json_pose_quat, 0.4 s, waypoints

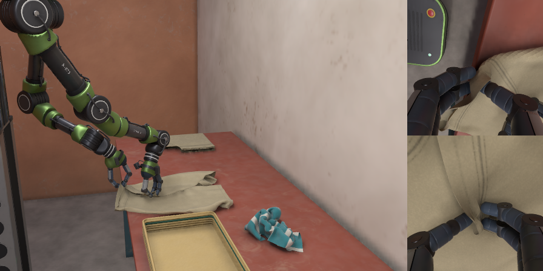R 461 10 819, 5 6 -100, 69 72 8, 10, tips 0 -11 139, 12 16 143, -12 15 143. L 342 84 843, 18 -6 -98, 97 15 17, 0, tips 0 6 142, 12 -8 145, -12 -8 145. Base. Camera 284 -1606 1539, 23 93 -28, 97 -24 0
{"right": {"position": [0.461, 0.010, 0.819], "rotation": [0.013, 0.371, 0.928, 0.036], "gripper": 0.010, "thumb": [0.000, -0.011, 0.139], "index": [0.012, 0.016, 0.143], "middle": [-0.012, 0.015, 0.143]}, "left": {"position": [0.342, 0.084, 0.843], "rotation": [0.085, 0.651, 0.753, 0.037], "gripper": 0.000, "thumb": [0.000, 0.006, 0.142], "index": [0.012, -0.008, 0.145], "middle": [-0.012, -0.008, 0.145]}, "base": [0.000, 0.000, 0.000]}

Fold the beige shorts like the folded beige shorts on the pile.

{"right": {"position": [0.464, 0.014, 0.819], "rotation": [0.016, 0.371, 0.928, 0.041], "gripper": 0.011, "thumb": [0.000, -0.016, 0.143], "index": [0.012, 0.016, 0.145], "middle": [-0.012, 0.016, 0.145]}, "left": {"thumb": [0.000, -0.009, 0.134], "index": [0.012, 0.005, 0.139], "middle": [-0.012, 0.005, 0.139]}}
